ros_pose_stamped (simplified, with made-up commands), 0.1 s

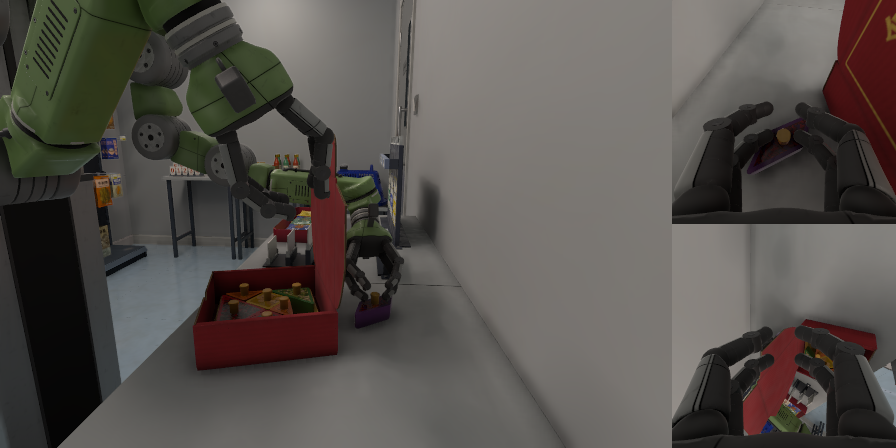R 540 -210 1029, 37 38 -85, -80 -33 -50, 24, tips 18 -20 146, 18 20 147, -18 20 147, -18 -20 146. L 606 39 822, 23 -79 -56, -96 -28 0, 24, tips 18 20 147, 18 -20 147, -18 -20 147, -18 20 147. Base. Camera 654 -579 1083, -19 96 -23, 98 20 1
right_pose: {position: {x: 0.5404, y: -0.2101, z: 1.0291}, orientation: {x: -0.813, y: 0.512, z: -0.060, w: 0.269}}
right_gripper: {position: 0.0238}
right_thumb: {thumb_x: 0.0184, thumb_y: -0.0198, thumb_z: 0.1463}
right_index: {index_x: 0.0184, index_y: 0.0200, index_z: 0.1467}
right_middle: {middle_x: -0.0184, middle_y: 0.0205, middle_z: 0.1465}
right_ring: {ring_x: -0.0184, ring_y: -0.0203, ring_z: 0.1465}
left_pose: {position: {x: 0.6062, y: 0.0385, z: 0.8215}, orientation: {x: 0.708, y: -0.530, z: 0.374, w: 0.280}}
left_gripper: {position: 0.0239}
left_thumb: {thumb_x: 0.0184, thumb_y: 0.0199, thumb_z: 0.1469}
left_index: {index_x: 0.0184, index_y: -0.0200, index_z: 0.1466}
left_middle: {middle_x: -0.0184, middle_y: -0.0203, middle_z: 0.1467}
left_ring: {ring_x: -0.0184, ring_y: 0.0202, ring_z: 0.1468}
base: {forward: 0.0000, left: 0.0000, turn_left: 0.000}

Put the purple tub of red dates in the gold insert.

right_pose: {position: {x: 0.5406, y: -0.2101, z: 1.0290}, orientation: {x: -0.813, y: 0.512, z: -0.060, w: 0.269}}
right_index: {index_x: 0.0184, index_y: 0.0199, index_z: 0.1459}
right_middle: {middle_x: -0.0184, middle_y: 0.0206, middle_z: 0.1471}
right_ring: {ring_x: -0.0184, ring_y: -0.0204, ring_z: 0.1464}
left_pose: {position: {x: 0.6062, y: 0.0387, z: 0.8214}, orientation: {x: 0.708, y: -0.530, z: 0.374, w: 0.280}}
left_gripper: {position: 0.0147}
left_thumb: {thumb_x: 0.0184, thumb_y: 0.0139, thumb_z: 0.1469}
left_index: {index_x: 0.0184, index_y: -0.0150, index_z: 0.1466}
left_middle: {middle_x: -0.0184, middle_y: -0.0153, middle_z: 0.1467}
left_ring: {ring_x: -0.0184, ring_y: 0.0142, ring_z: 0.1468}
